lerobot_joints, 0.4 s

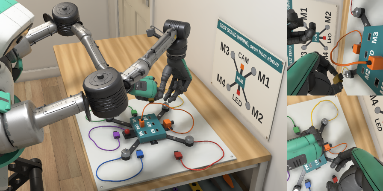R joints 115 7 -89 48 96 -101 11, 582 -44 168, -51 -33 -79, 70 39 -61, 31, tips 15 24 124, 24 69 126, 6 70 125, -10 41 66, -21 39 59. L joints 119 26 -112 112 -141 85 -122, 576 78 88, 38 58 -72, -90 42 -13, 7, tips 15 -32 124, 15 -63 126, 6 -45 63, -10 -43 56, -22 -42 51. Torso joints 177. Base. Camera 211 -981 779, 26 82 -52, 95 -31 0
{"right_j1.pos": 114.6, "right_j2.pos": 6.8, "right_j3.pos": -88.8, "right_j4.pos": 47.8, "right_j5.pos": 95.9, "right_j6.pos": -100.9, "right_j7.pos": 11.2, "right_grip.pos": 32, "right_thumb_x.pos": 14.9, "right_thumb_y.pos": 24.0, "right_thumb_z.pos": 124.3, "right_index_x.pos": 24.1, "right_index_y.pos": 69.5, "right_index_z.pos": 125.5, "right_middle_x.pos": 6.0, "right_middle_y.pos": 70.0, "right_middle_z.pos": 125.4, "right_ring_x.pos": -9.6, "right_ring_y.pos": 40.5, "right_ring_z.pos": 65.9, "right_little_x.pos": -21.2, "right_little_y.pos": 39.2, "right_little_z.pos": 59.4, "left_j1.pos": 118.7, "left_j2.pos": 25.7, "left_j3.pos": -112.3, "left_j4.pos": 111.5, "left_j5.pos": -140.9, "left_j6.pos": 85.2, "left_j7.pos": -122.5, "left_grip.pos": 7, "left_thumb_x.pos": 15.3, "left_thumb_y.pos": -31.8, "left_thumb_z.pos": 124.3, "left_index_x.pos": 15.1, "left_index_y.pos": -62.9, "left_index_z.pos": 125.9, "left_middle_x.pos": 6.4, "left_middle_y.pos": -44.9, "left_middle_z.pos": 62.8, "left_ring_x.pos": -10.5, "left_ring_y.pos": -42.8, "left_ring_z.pos": 55.9, "left_little_x.pos": -22.0, "left_little_y.pos": -41.9, "left_little_z.pos": 51.0, "t1.pos": 177.4, "forward.pos": 0.0, "left.pos": 0.0, "turn_left.pos": 0.0}

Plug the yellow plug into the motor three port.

{"right_j1.pos": 114.6, "right_j2.pos": 6.9, "right_j3.pos": -88.8, "right_j4.pos": 47.9, "right_j5.pos": 95.9, "right_j6.pos": -100.9, "right_j7.pos": 11.3, "right_grip.pos": 32, "right_thumb_x.pos": 15.0, "right_thumb_y.pos": 23.9, "right_thumb_z.pos": 124.2, "right_index_x.pos": 24.0, "right_index_y.pos": 69.6, "right_index_z.pos": 125.5, "right_middle_x.pos": 6.0, "right_middle_y.pos": 70.1, "right_middle_z.pos": 125.4, "right_ring_x.pos": -9.7, "right_ring_y.pos": 40.6, "right_ring_z.pos": 65.6, "right_little_x.pos": -20.6, "right_little_y.pos": 38.6, "right_little_z.pos": 59.3, "left_j1.pos": 123.0, "left_j2.pos": 23.1, "left_j3.pos": -116.0, "left_j4.pos": 118.1, "left_j5.pos": -147.9, "left_j6.pos": 84.9, "left_j7.pos": -128.2, "left_grip.pos": 0, "left_thumb_x.pos": 16.7, "left_thumb_y.pos": -42.5, "left_thumb_z.pos": 121.7, "left_index_x.pos": 16.6, "left_index_y.pos": -51.7, "left_index_z.pos": 122.8, "left_middle_x.pos": 6.4, "left_middle_y.pos": -44.4, "left_middle_z.pos": 63.1, "left_ring_x.pos": -10.7, "left_ring_y.pos": -43.1, "left_ring_z.pos": 55.7, "left_little_x.pos": -21.6, "left_little_y.pos": -41.8, "left_little_z.pos": 50.9, "t1.pos": 177.4, "forward.pos": 0.1, "left.pos": -0.1, "turn_left.pos": 0.0}
